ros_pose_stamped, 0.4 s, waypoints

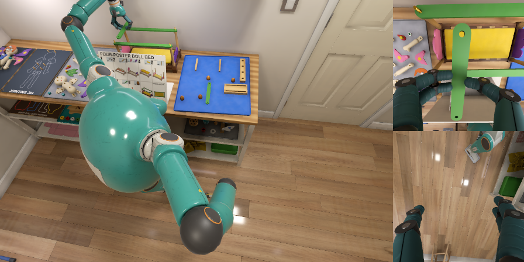R 112 -455 64, 1 1 -100, 64 77 1, 126, tips 0 -75 146, 12 74 147, -12 74 147. L 375 645 296, 0 -1 -100, 57 -82 1, 18, tips 0 18 129, 12 -17 130, -12 -17 130. Base. Camera -66 -551 1024, 31 40 -86, 73 -68 -5
right_pose: {position: {x: 0.1115, y: -0.4553, z: 0.0644}, orientation: {x: 0.342, y: 0.940, z: 0.005, w: 0.002}}
right_gripper: {position: 0.1261}
right_thumb: {thumb_x: 0.0000, thumb_y: -0.0749, thumb_z: 0.1456}
right_index: {index_x: 0.0115, index_y: 0.0737, index_z: 0.1467}
right_middle: {middle_x: -0.0115, middle_y: 0.0737, middle_z: 0.1467}
left_pose: {position: {x: 0.3749, y: 0.6448, z: 0.2965}, orientation: {x: 0.954, y: 0.301, z: 0.001, w: 0.003}}
left_gripper: {position: 0.0182}
left_thumb: {thumb_x: 0.0000, thumb_y: 0.0184, thumb_z: 0.1287}
left_index: {index_x: 0.0115, index_y: -0.0170, index_z: 0.1296}
left_middle: {middle_x: -0.0115, middle_y: -0.0170, middle_z: 0.1299}
base: {forward: 0.0000, left: 0.0000, turn_left: 0.000}

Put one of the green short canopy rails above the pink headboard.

right_pose: {position: {x: 0.1119, y: -0.4556, z: 0.0642}, orientation: {x: 0.342, y: 0.940, z: 0.005, w: 0.002}}
right_index: {index_x: 0.0115, index_y: 0.0736, index_z: 0.1468}
right_middle: {middle_x: -0.0115, middle_y: 0.0736, middle_z: 0.1468}
left_pose: {position: {x: 0.3754, y: 0.6445, z: 0.2965}, orientation: {x: 0.954, y: 0.301, z: 0.001, w: 0.003}}
left_gripper: {position: 0.0035}
left_thumb: {thumb_x: 0.0000, thumb_y: 0.0015, thumb_z: 0.1183}
left_index: {index_x: 0.0115, index_y: -0.0031, index_z: 0.1224}
left_middle: {middle_x: -0.0115, middle_y: -0.0022, middle_z: 0.1226}
base: {forward: -0.0170, left: 0.0349, turn_left: -0.013}
